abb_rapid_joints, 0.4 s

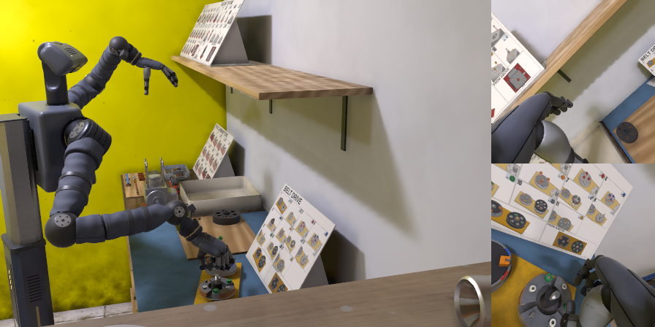R joints -46 39 41 118 31 -60 40, 298 -570 894, 4 0 -100, 73 -69 3, 14, tips 17 27 107, 18 68 108, 6 44 74, -10 40 65, -21 39 59. L joints 110 36 -60 113 80 -92 48, 468 72 1374, 25 -6 -97, -85 46 -25, 96, tips 15 12 123, 21 -106 124, 4 -106 125, -13 -107 122, -28 -104 102. Torso joints 769. Camera -461 -1789 1609, 56 79 -26, 81 -58 -1
T_ROB_R: MoveAbsJ [-45.8,39.2,41.5,117.7,30.8,-60.1,40.3], vmax, fine, tool0;
T_ROB_R: g_MoveTo 13.7;
T_ROB_R: Set_thumb [17.3,26.8,107.1];
T_ROB_R: Set_index [17.6,67.5,107.7];
T_ROB_R: Set_middle [5.8,43.6,73.9];
T_ROB_R: Set_ring [-9.6,40.2,65.3];
T_ROB_R: Set_little [-21.4,39.2,58.9];
T_ROB_L: MoveAbsJ [110.3,36.5,-59.7,112.7,80.1,-92.0,47.9], vmax, fine, tool0;
T_ROB_L: g_MoveTo 96.0;
T_ROB_L: Set_thumb [15.1,12.0,123.1];
T_ROB_L: Set_index [21.1,-105.7,124.2];
T_ROB_L: Set_middle [4.0,-106.3,125.3];
T_ROB_L: Set_ring [-12.5,-106.9,121.6];
T_ROB_L: Set_little [-28.2,-104.4,102.2];
Set_torso [769.4];

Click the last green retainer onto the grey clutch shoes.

T_ROB_R: MoveAbsJ [-36.2,46.2,28.5,121.9,28.9,-65.4,43.7], vmax, fine, tool0;
T_ROB_R: g_MoveTo 14.5;
T_ROB_R: Set_thumb [17.3,26.3,106.2];
T_ROB_R: Set_index [17.7,67.9,107.9];
T_ROB_R: Set_middle [5.8,43.7,74.2];
T_ROB_R: Set_ring [-9.6,39.7,65.9];
T_ROB_R: Set_little [-21.4,39.5,59.1];
T_ROB_L: MoveAbsJ [110.1,36.7,-59.7,113.1,80.1,-91.8,48.0], vmax, fine, tool0;
Set_torso [770.8];
